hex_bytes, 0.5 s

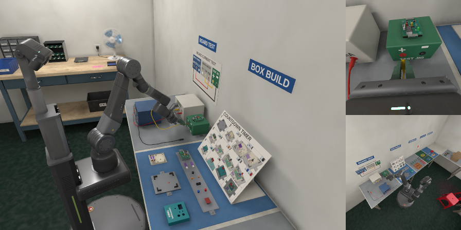R 83 813 1289, 74 64 22, 28 0 -96, 11. Base. Camera 1715, 1 50 87, 100 -1 0

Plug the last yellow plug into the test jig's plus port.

8A88048A4800800800FF0800802803
